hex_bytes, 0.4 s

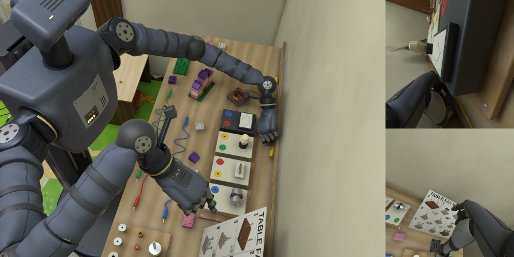R 18 714 321, 0 100 0, 91 0 -41, 72, tips 15 -12 123, 15 105 124, 6 44 74, -10 40 66, -21 39 60. L 352 1103 741, 53 79 -32, 53 0 85, 0, tips 19 -36 106, 20 -47 107, 6 -44 66, -10 -40 59, -21 -40 54. Base. Camera 1104, 3 81 59, 100 -4 0

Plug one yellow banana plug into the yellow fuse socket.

8F07F78E17FE8908677C58048C88017FE7127CB8008008008008008008008008006DD7D56B0800800800FFF7F47FA8057FF7FB80D8027F27D28017F57EC7F87EA7E5800800800
